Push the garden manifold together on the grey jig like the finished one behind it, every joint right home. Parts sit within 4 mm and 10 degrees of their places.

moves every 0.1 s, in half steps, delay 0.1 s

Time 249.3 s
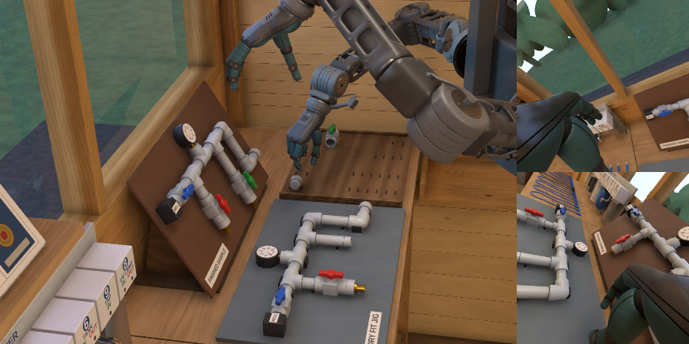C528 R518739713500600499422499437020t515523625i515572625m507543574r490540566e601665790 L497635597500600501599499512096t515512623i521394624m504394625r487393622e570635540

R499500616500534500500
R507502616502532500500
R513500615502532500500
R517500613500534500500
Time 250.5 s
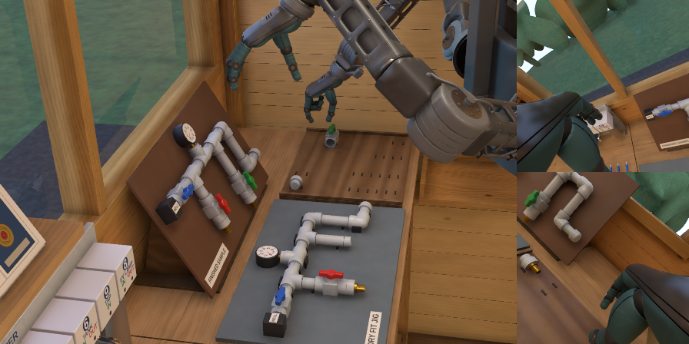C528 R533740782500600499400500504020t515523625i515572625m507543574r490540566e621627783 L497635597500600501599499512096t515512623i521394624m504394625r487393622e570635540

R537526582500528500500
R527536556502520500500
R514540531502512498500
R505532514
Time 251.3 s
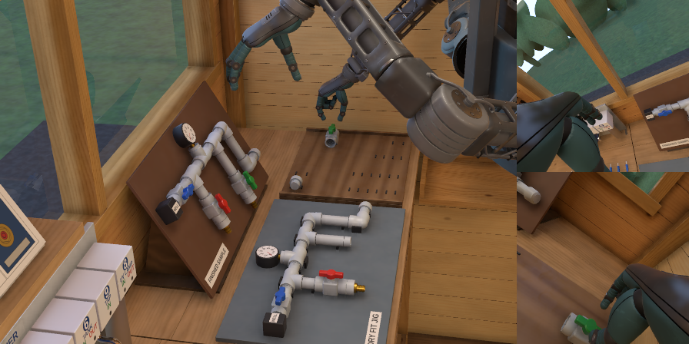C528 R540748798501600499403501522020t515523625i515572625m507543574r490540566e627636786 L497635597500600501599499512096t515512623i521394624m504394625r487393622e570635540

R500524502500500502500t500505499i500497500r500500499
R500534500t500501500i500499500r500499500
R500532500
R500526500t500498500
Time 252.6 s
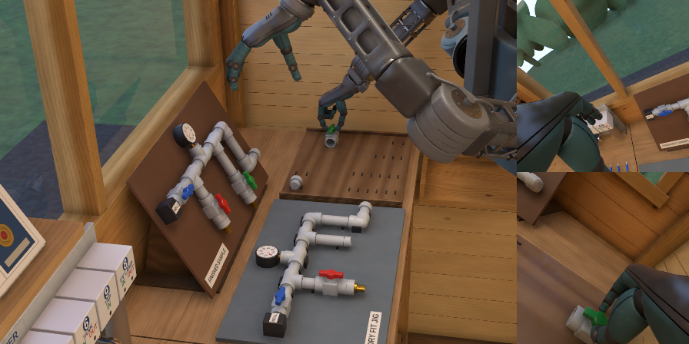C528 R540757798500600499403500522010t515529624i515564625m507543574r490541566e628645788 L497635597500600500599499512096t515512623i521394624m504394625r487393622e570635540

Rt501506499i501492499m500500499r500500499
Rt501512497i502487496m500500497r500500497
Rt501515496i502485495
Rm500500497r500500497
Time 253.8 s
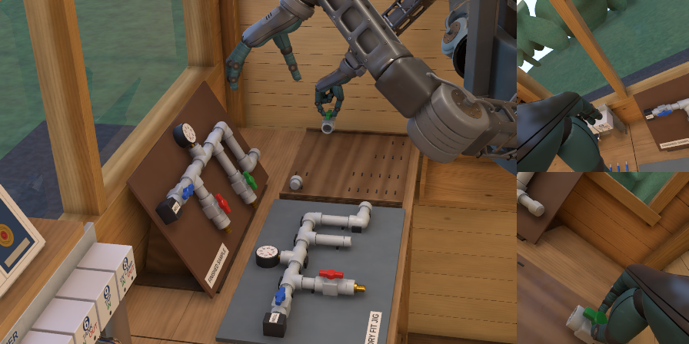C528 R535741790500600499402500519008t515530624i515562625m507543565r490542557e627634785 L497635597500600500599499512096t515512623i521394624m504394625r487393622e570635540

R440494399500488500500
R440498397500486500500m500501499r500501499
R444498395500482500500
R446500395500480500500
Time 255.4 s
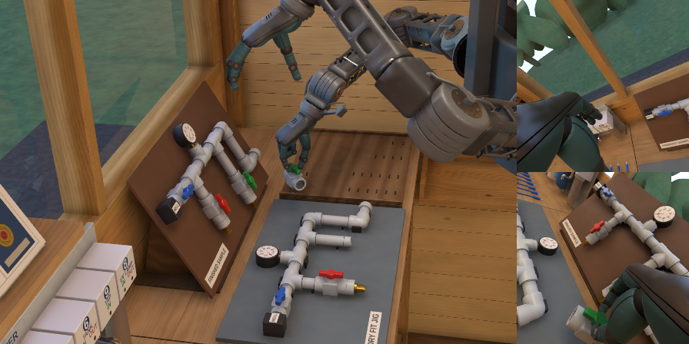C528 R512739699500600500412500453008t515530624i515562625m507544563r490543556e586680783 L497635597500600500599499512096t515512623i521394624m504394625r487393622e570635540

R562500400500462500500
R568500406500462500500
R573500409500460500500
R573500413500460500500
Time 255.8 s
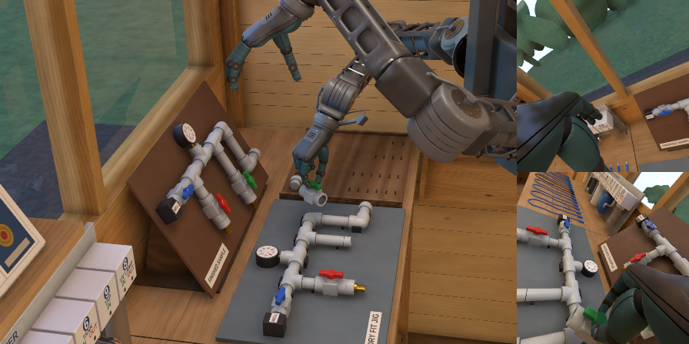C528 R524739681500600499425500434008t515530624i515562625m507544563r490543556e581686779 L497635597501600500599499512096t515512623i521394624m504394625r487393622e570635540

R573500415500460500500e464530468
R571500420498458498500
R567502422500458498500
R565508422500460500500
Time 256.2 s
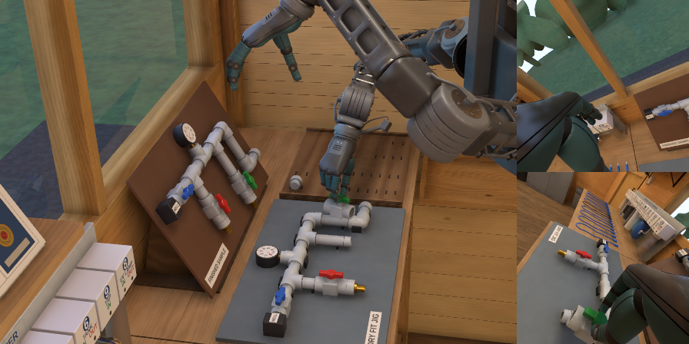C528 R539739663500600499448499415008t515530624i515562625m507544563r490543556e574692773 L497635597501600500599499512096t515512623i521394624m504394625r487393622e570635540

R560518430500462500500
R547530447500466498500
R530538466500476498500
R517540481498486500500
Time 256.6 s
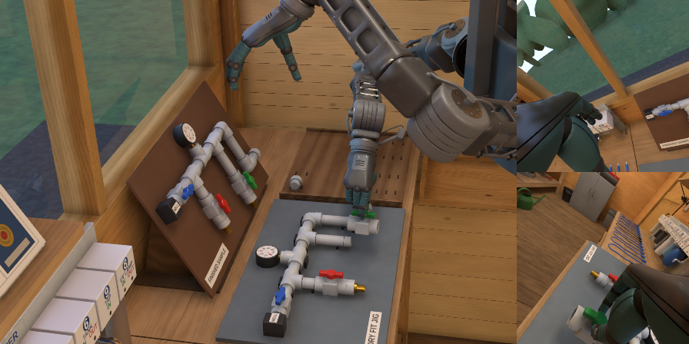C528 R551742649500600500473500404008t515530624i515562625m507544563r490543556e567700763 L497635597501600500599499512096t515512623i521394624m504394625r487393622e570635540

R508530492
R502516498
R500502500500500500500
hold
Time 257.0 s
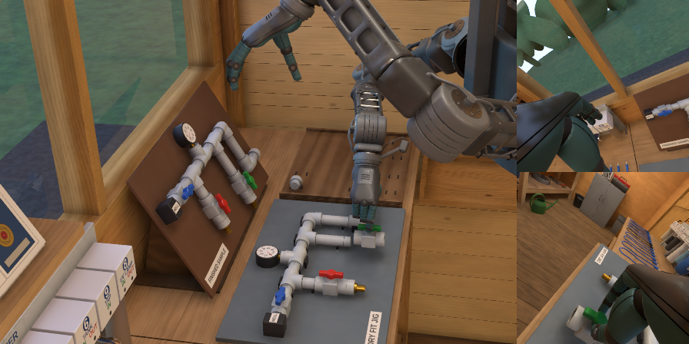C528 R553749647500600499479499402008t515530624i515562625m507544563r490543556e568703761 L497635597500600500599499512096t515512623i521394624m504394625r487393622e570635540

hold
R498504506
R497510512
R497514518
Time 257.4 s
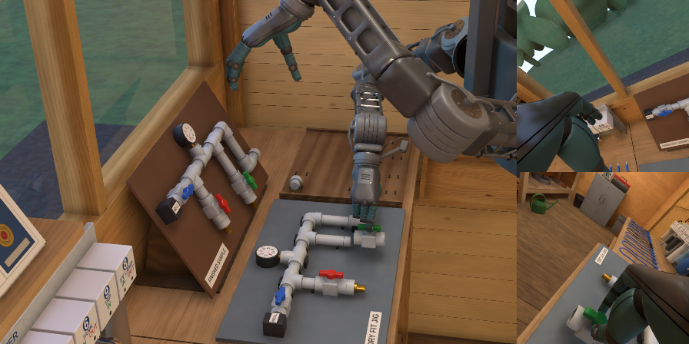C528 R553749647500600499479499402008t515530624i515562625m507544563r490543556e568703761 L497635597500600500599499512096t515512623i521394624m504394625r487393622e570635540

R497516520
R499518520
R499520520
R499518514
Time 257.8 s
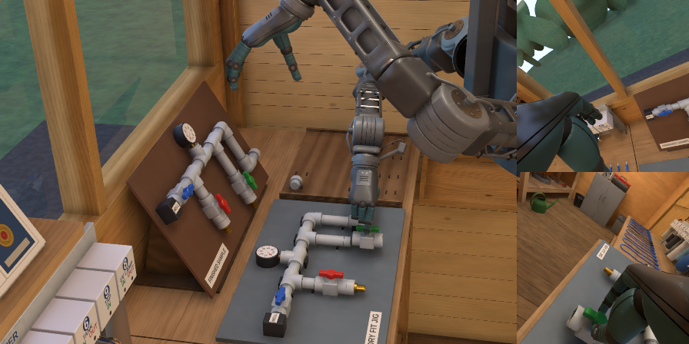C528 R553753651500600499479499402008t515530624i515562625m507544563r490543556e572702765 L497635597500600501599499512096t515512623i521394624m504394625r487393622e570635540

R498516506
R500514502t500515495
R500510500
R500506500
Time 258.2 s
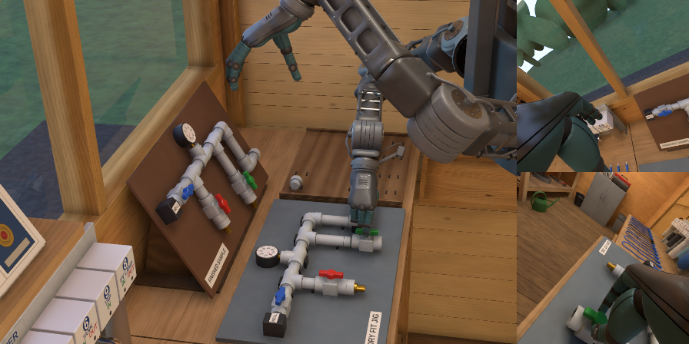C528 R553756653500600499479499402008t515530624i515562625m507544563r490543556e572702766 L497635597500600501599499512096t515512623i521394624m504394625r487393622e570635540

hold
hold
hold
R498500502
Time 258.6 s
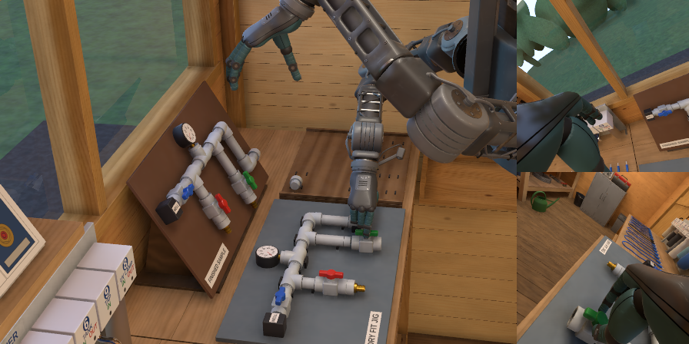C528 R553756653500600499479499402008t514530624i515562625m507544563r490543556e573702766 L497635597500600501599499512096t515512623i521394624m504394625r487393622e570635540

R496498502502502500500t503515496
R492498502502504500500
R490498503
R488498503
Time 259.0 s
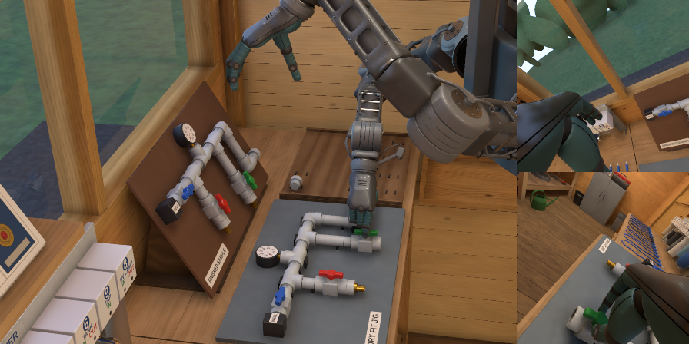C528 R552756653500600500477500403008t514530624i515562625m507544563r490543556e572702766 L497635597500600500599499512096t515512623i521394624m504394625r487393622e570635540

R488498503
R488500501
R490500501
R490500501
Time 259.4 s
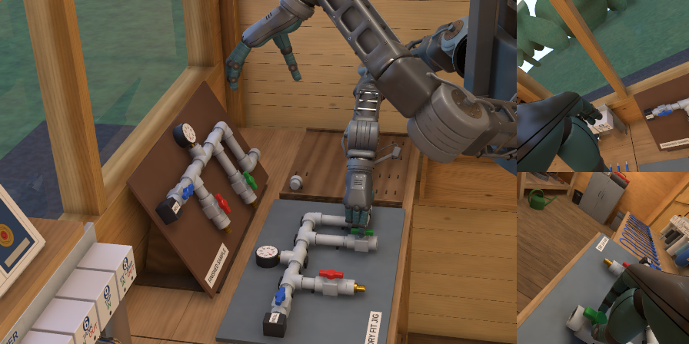C528 R549756654500600500477500403008t515530624i515562625m507544563r490543556e572701766 L497635597500600500599499512096t515512623i521394624m504394625r487393622e570635540

hold
R496500500
hold
hold
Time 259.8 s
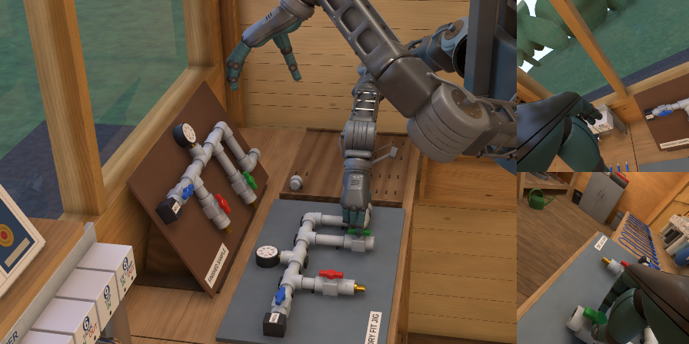C528 R548756654500600500477500403008t515530624i515562625m507544563r490543556e572701766 L497635597500600500599499512096t515512623i521394624m504394625r487393622e570635540

hold
Rt501508498i501493498
Rt499500500i500499500
Rt500498500i500502500
Rt500496500i500504500
Rt500490500i500511500m500500502r500499502
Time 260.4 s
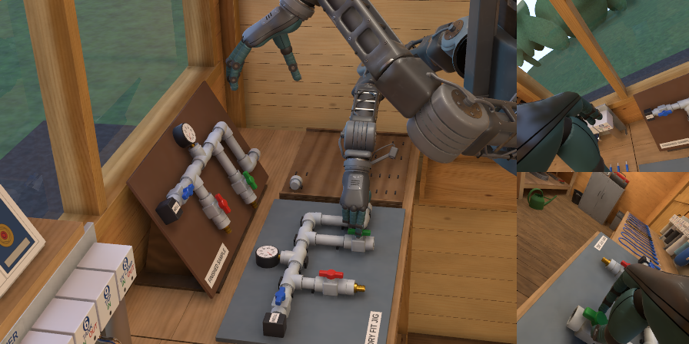C528 R548756654500600500477500403011t514528624i515563625m507544563r490543556e572701766 L497635597500600500599499512096t515512623i521394624m504394625r487393622e570635540

Rt501489500i500512500m500499506r500499505
Rr500499505
Rt500497500m499500506r500499506
Rm499500506r500499505
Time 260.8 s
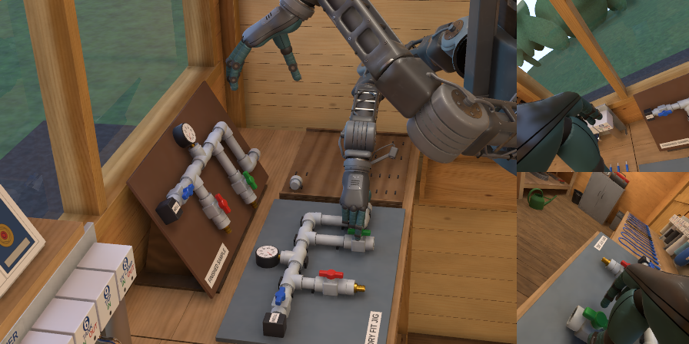C528 R548756654500600500477500403027t515518624i515575625m507543568r490542560e572701766 L497635597500600501599499512096t515512623i521394624m504394625r487393622e570635540

Rr500499504
R500498500
Rm500500501
R500490500
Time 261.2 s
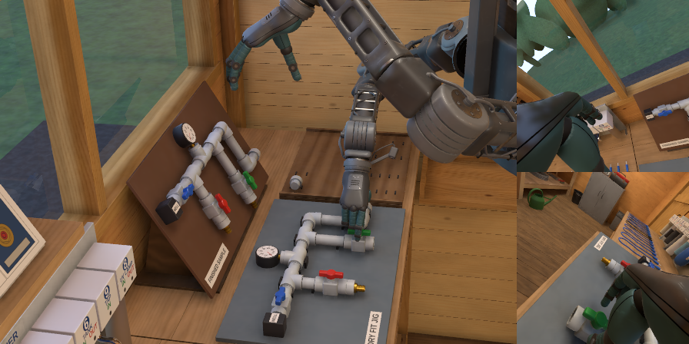C528 R548756654500600500477500403028t515517624i515576625m506543574r490540566e572701766 L497635597500600501599499512096t515512623i521394624m504394625r487393622e570635540

R500478500
R498462502
R496446506500496500500e489470509
R488450529500484500500
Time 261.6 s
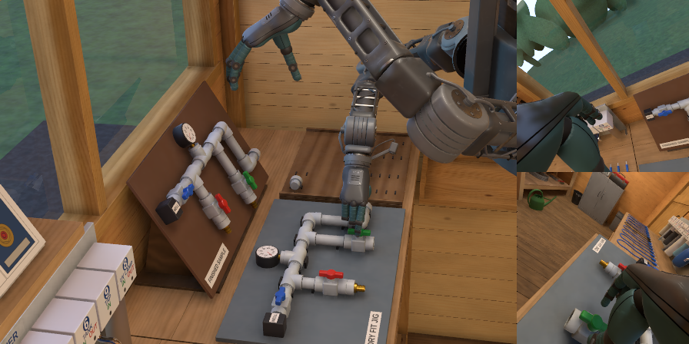C528 R548750654500600500477500403028t515517624i515576625m506543574r490540566e570698767 L497635597500600500599499512096t515512623i521394624m504394625r487393622e570635540

R472474564500464502500
R459494591500450504500
R456500599500444506500
R456500597500442504500
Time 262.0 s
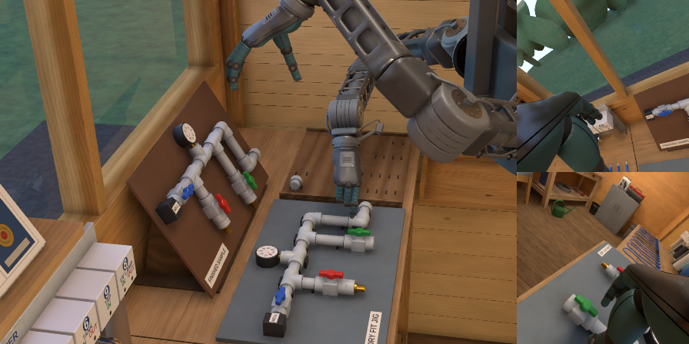C528 R542745668498600500504500400028t515517624i515576625m506543574r490540566e575687775 L497635597500600501599499512096t515512623i521394624m504394625r487393622e570635540

R456500597498442504500
R456498597496442504500
R456500599498442504500
R456500597498442504500
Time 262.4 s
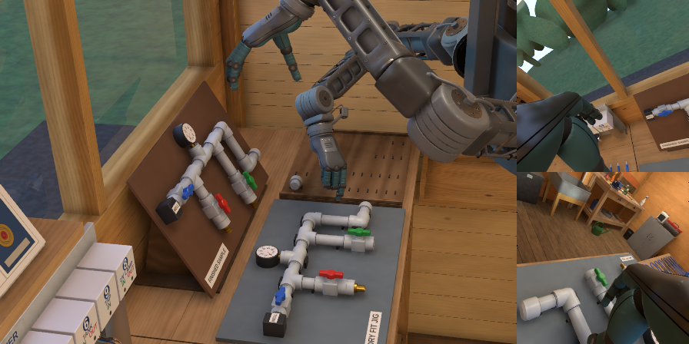C528 R533745685495600497538499408028t515517624i515576625m506543574r490540566e577684778 L497635597500600501599499512096t515512623i521394624m504394625r487393622e570635540

R456500597498442504500
R456502599498442504500
R456502599498442504500
R454504599498442504500
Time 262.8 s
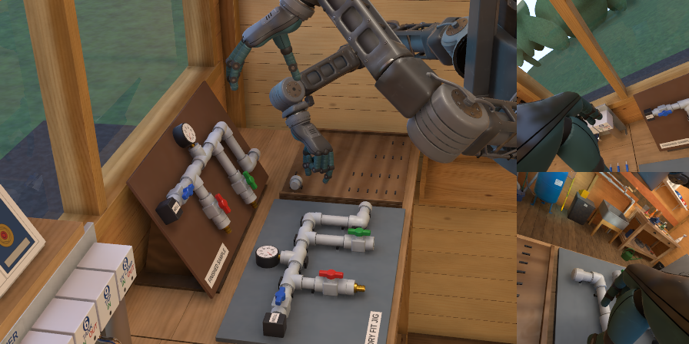C528 R524745705494599492572499430028t515517624i515576625m506543574r490540566e576684777 L497635597500600501599499512096t515512623i521394624m504394625r487393622e570635540

R454508599498442504500e471498482
R459516589498446502500
R466526572498454502500
R477532547500468500500
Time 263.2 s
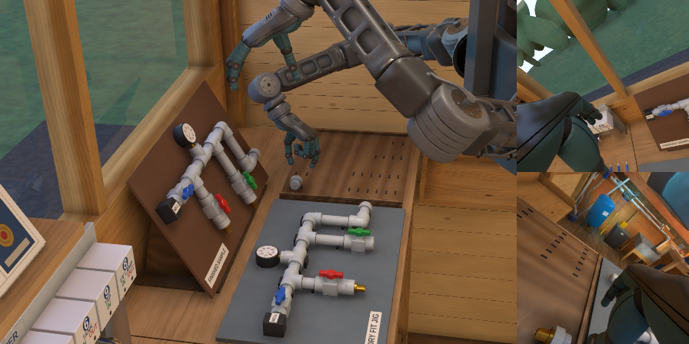C528 R514747727496599485595499467028t515517624i515576625m506543574r490540566e570684773 L497635597500600500599500512096t515512623i521394624m504394625r487393622e570635540

R487532525502484502500
R494522508
R500512502
hold
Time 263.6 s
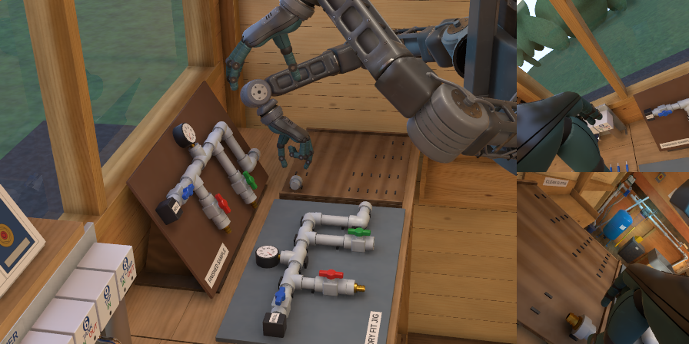C528 R512752731497599485597500478028t515517624i515576625m506543574r490540566e568686771 L497635597500600500599499512096t515512623i521394624m504394625r487393622e570635540

hold
hold
R500512500500498500500
R498524500
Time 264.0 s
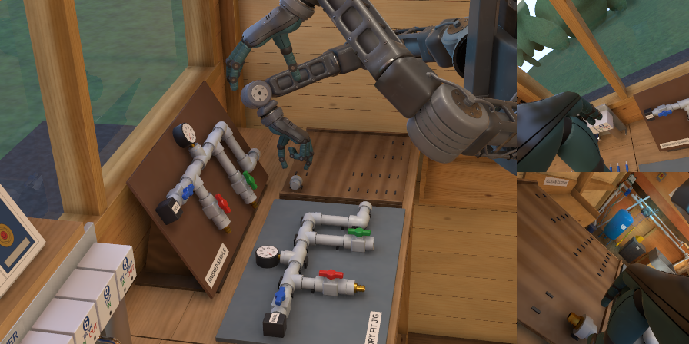C528 R512753731497599485598500478028t515517624i515576625m506543574r490540566e568686771 L497635597500600501599499512096t515512623i521394624m504394625r487393622e570635540

R500534500500498498500
R500536500500498500500
R500536500500498500500
R500532500
